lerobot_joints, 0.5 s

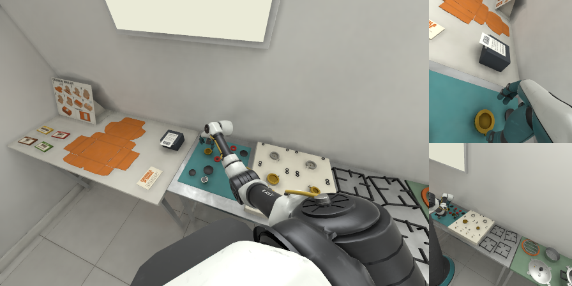R joints 31 8 66 25 -65 -31, 599 -248 81, 0 0 -100, 90 43 0, 60, tips 15 11 125, 23 87 126, 6 85 125, -10 40 65, -22 39 59. Torso joints 460. Base. Head -26 49. Camera 62 -38 760, 59 -29 -75, -44 -90 0
{"j1.pos": 31.2, "j2.pos": 7.6, "j3.pos": 66.1, "j4.pos": 25.0, "j5.pos": -64.9, "j6.pos": -31.5, "grip.pos": 63, "thumb_x.pos": 15.2, "thumb_y.pos": 11.3, "thumb_z.pos": 124.7, "index_x.pos": 23.4, "index_y.pos": 87.4, "index_z.pos": 125.8, "middle_x.pos": 6.0, "middle_y.pos": 85.5, "middle_z.pos": 125.2, "ring_x.pos": -9.7, "ring_y.pos": 40.1, "ring_z.pos": 65.0, "little_x.pos": -21.5, "little_y.pos": 38.9, "little_z.pos": 58.6, "t1.pos": 460.3, "forward.pos": 0.0, "left.pos": 0.0, "turn_left.pos": 0.0, "pan.pos": -25.8, "tilt.pos": 48.8}

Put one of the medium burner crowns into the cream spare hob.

{"j1.pos": 31.9, "j2.pos": 7.1, "j3.pos": 60.4, "j4.pos": 25.1, "j5.pos": -60.5, "j6.pos": -33.6, "grip.pos": 69, "thumb_x.pos": 15.2, "thumb_y.pos": 5.9, "thumb_z.pos": 124.6, "index_x.pos": 23.4, "index_y.pos": 87.5, "index_z.pos": 125.9, "middle_x.pos": 6.0, "middle_y.pos": 87.6, "middle_z.pos": 125.5, "ring_x.pos": -10.2, "ring_y.pos": 40.1, "ring_z.pos": 66.2, "little_x.pos": -21.4, "little_y.pos": 38.9, "little_z.pos": 59.5, "t1.pos": 460.3, "forward.pos": 0.0, "left.pos": 0.3, "turn_left.pos": 0.0, "pan.pos": -25.8, "tilt.pos": 48.8}
